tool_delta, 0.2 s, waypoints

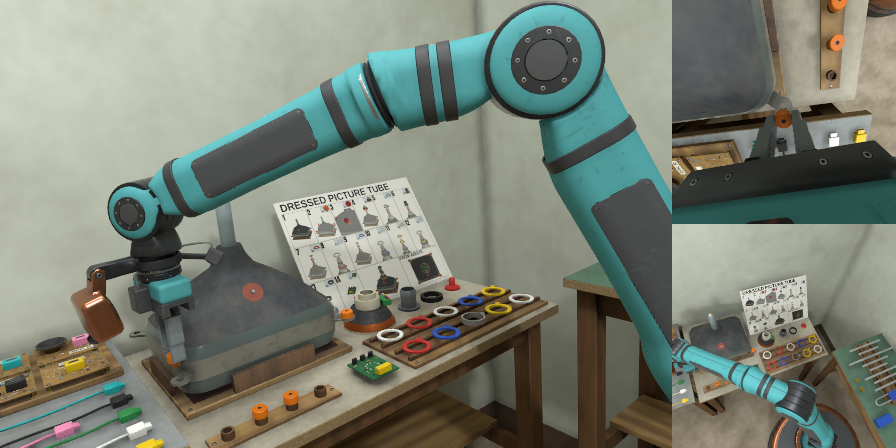R -283 319 723, 0 100 0, 65 0 -76, 22. Camera 433, -2 20 98, 99 10 0

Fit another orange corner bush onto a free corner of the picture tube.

R502499528500500500490
